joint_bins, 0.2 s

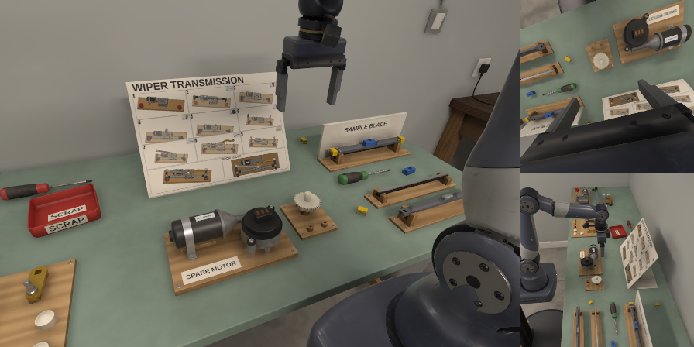R joints -3 17 82 0 80 3, 466 23 1151, 0 0 -100, 0 100 0, 110. Torso joints 550. Base. Camera -22 348 1359, 75 -35 -56, -40 -92 4

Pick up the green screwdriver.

132 142 120 125 141 92 162 128 128 128 128
